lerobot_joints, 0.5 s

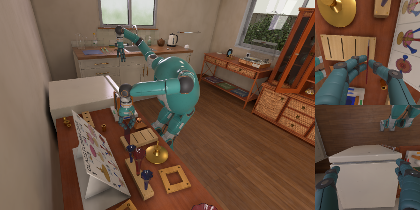R joints 101 119 -45 115 123 -111 -58, 324 -414 330, 0 0 -100, 0 100 0, 126, tips 0 -75 146, 12 74 147, -12 74 147. L joints 121 78 -99 89 -72 79 33, 553 324 139, -1 -1 -100, 100 0 -1, 1, tips 0 10 146, 12 -9 147, -12 -8 147. Torso joints 407. Base. Camera 818 1030 737, -47 -72 -51, -86 51 8
{"right_j1.pos": 100.7, "right_j2.pos": 118.7, "right_j3.pos": -45.4, "right_j4.pos": 114.9, "right_j5.pos": 122.8, "right_j6.pos": -110.5, "right_j7.pos": -58.0, "right_grip.pos": 100, "right_thumb_x.pos": 0.0, "right_thumb_y.pos": -74.9, "right_thumb_z.pos": 145.6, "right_index_x.pos": 11.5, "right_index_y.pos": 73.7, "right_index_z.pos": 146.7, "right_middle_x.pos": -11.5, "right_middle_y.pos": 73.7, "right_middle_z.pos": 146.7, "left_j1.pos": 120.5, "left_j2.pos": 77.7, "left_j3.pos": -99.0, "left_j4.pos": 88.6, "left_j5.pos": -72.3, "left_j6.pos": 79.2, "left_j7.pos": 32.9, "left_grip.pos": 1, "left_thumb_x.pos": 0.0, "left_thumb_y.pos": 9.7, "left_thumb_z.pos": 146.1, "left_index_x.pos": 11.5, "left_index_y.pos": -8.8, "left_index_z.pos": 146.9, "left_middle_x.pos": -11.5, "left_middle_y.pos": -8.1, "left_middle_z.pos": 147.3, "t1.pos": 406.6, "forward.pos": 0.0, "left.pos": 0.0, "turn_left.pos": 0.0}

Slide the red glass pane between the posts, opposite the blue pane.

{"right_j1.pos": 100.7, "right_j2.pos": 118.8, "right_j3.pos": -45.4, "right_j4.pos": 114.9, "right_j5.pos": 122.8, "right_j6.pos": -110.5, "right_j7.pos": -58.1, "right_grip.pos": 100, "right_thumb_x.pos": 0.0, "right_thumb_y.pos": -74.9, "right_thumb_z.pos": 145.6, "right_index_x.pos": 11.5, "right_index_y.pos": 73.6, "right_index_z.pos": 146.8, "right_middle_x.pos": -11.5, "right_middle_y.pos": 73.6, "right_middle_z.pos": 146.8, "left_j1.pos": 124.9, "left_j2.pos": 78.4, "left_j3.pos": -96.1, "left_j4.pos": 86.6, "left_j5.pos": -70.6, "left_j6.pos": 86.7, "left_j7.pos": 27.3, "left_grip.pos": 0, "left_thumb_x.pos": 0.0, "left_thumb_y.pos": -18.8, "left_thumb_z.pos": 127.7, "left_index_x.pos": 11.5, "left_index_y.pos": 13.5, "left_index_z.pos": 134.7, "left_middle_x.pos": -11.5, "left_middle_y.pos": 14.9, "left_middle_z.pos": 133.8, "t1.pos": 406.7, "forward.pos": 0.1, "left.pos": 0.0, "turn_left.pos": 0.0}
